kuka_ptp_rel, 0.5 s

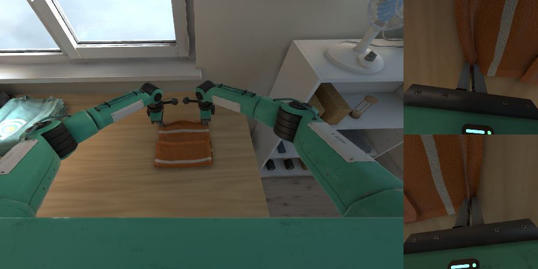R joints 67 5 -89 51 72 -74 -44, 697 -16 765, 0 0 -100, 100 3 0, 5. L joints 60 28 -76 68 66 -78 -50, 685 209 765, 1 -1 -100, -100 -3 -1, 6. Torso joints 675. Base. Head 0 54. Camera 128 1 1456, 58 0 -81, 0 -100 0

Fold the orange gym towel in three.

R: PTP_REL {A1 0.06, A2 -0.35, A3 -0.11, A4 -0.48, A5 0.02, A6 -0.43, A7 -0.13}
R: GRIP(0.0)
L: PTP_REL {A1 0.03, A2 -0.10, A3 -0.07, A4 -0.04, A5 -0.09, A6 -0.22, A7 0.14}
L: GRIP(0.0)
